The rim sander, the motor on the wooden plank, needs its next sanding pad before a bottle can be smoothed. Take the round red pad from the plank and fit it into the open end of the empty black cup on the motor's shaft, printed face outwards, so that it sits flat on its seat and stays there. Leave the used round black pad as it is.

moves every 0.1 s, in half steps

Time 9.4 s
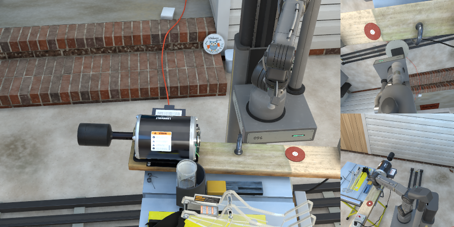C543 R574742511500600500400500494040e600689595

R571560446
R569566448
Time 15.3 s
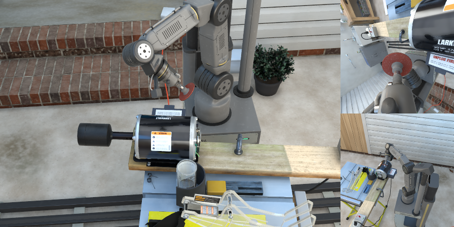C543 R501721510570571495429570492000e524688578

B501430499
B501430500
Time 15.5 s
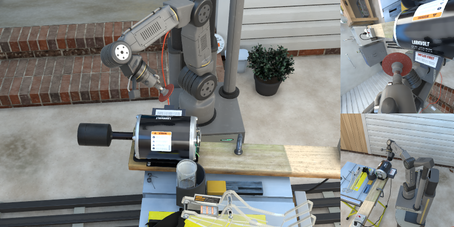C543 R485721509570571495429570493000e508688577

B500430500
B500430499
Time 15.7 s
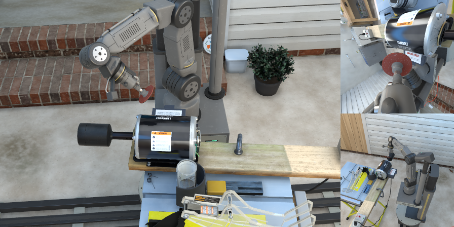C543 R469721508570571495429570493000e492688576

B501432499
B501434499
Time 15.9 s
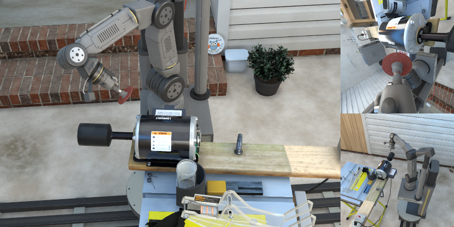C543 R453721507570571495429570493000e477688575

B500437499
B501440500
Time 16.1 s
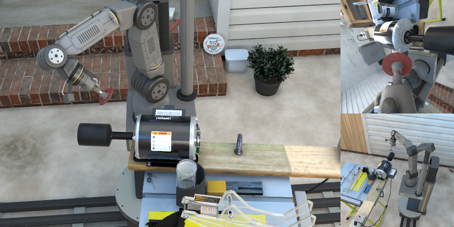C543 R439721507570571495429570493000e462688574

B501444500
B500449499
